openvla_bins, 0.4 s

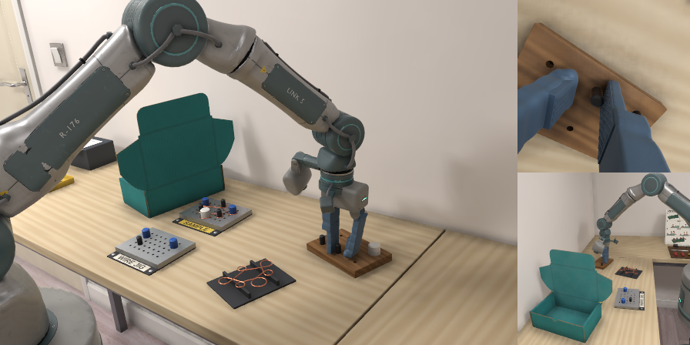R 156 151 1083, 4 92 40, -78 -22 59, 26. Base. Camera 1372, -9 -93 -36

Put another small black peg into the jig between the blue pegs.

127 128 129 128 128 128 74 128 128 128
